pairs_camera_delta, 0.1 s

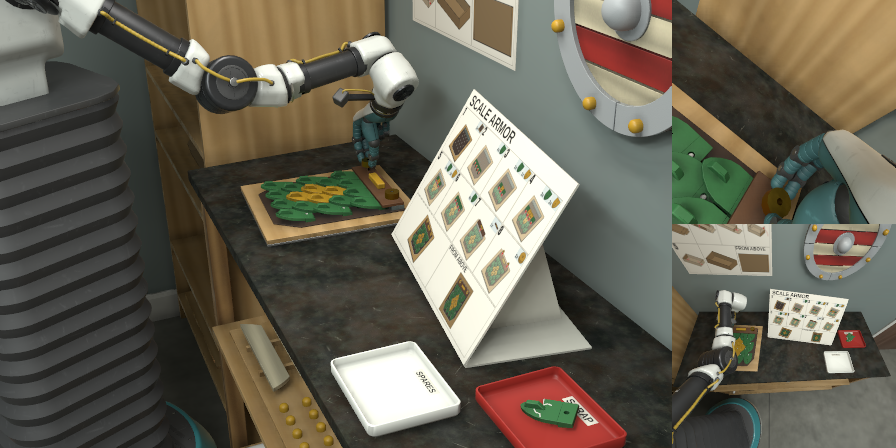R 66 -133 1825, 4 89 45, -35 -41 85, 20, tips 15 29 124, 23 64 125, 6 63 125, -10 43 56, -22 42 51. Base. Camera 748, -4 -90 -44

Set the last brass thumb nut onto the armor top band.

position x=-2 y=+0 z=+0 grip=-15 thumb thumb_x=+1 thumb_y=+10 thumb_z=-2 index index_x=-1 index_y=-6 index_z=-2 middle middle_x=+1 middle_y=-4 middle_z=-1 ring ring_x=+0 ring_y=-1 ring_z=+1 little little_x=+0 little_y=+0 little_z=+0 | base forward=+0 left=+0 turn_left=+0.0
